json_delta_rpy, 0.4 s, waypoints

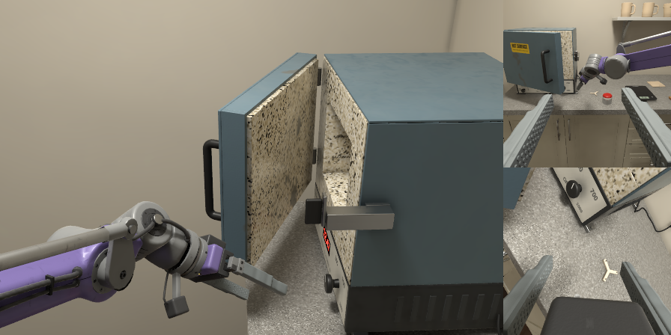R 364 -544 1084, 22 -73 -65, -54 -64 54, 80. L 345 55 1319, -1 -100 -7, -100 0 9, 80. Camera -315 -499 1647, 89 -4 -45, -4 -100 0

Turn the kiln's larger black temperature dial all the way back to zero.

{"right": {"position": {"x": 30.1, "y": -29.5, "z": -41.6}, "rotation": {"roll": -17.0, "pitch": 16.1, "yaw": 16.0}}, "left": {"position": {"x": 0.0, "y": -0.1, "z": 0.0}}}
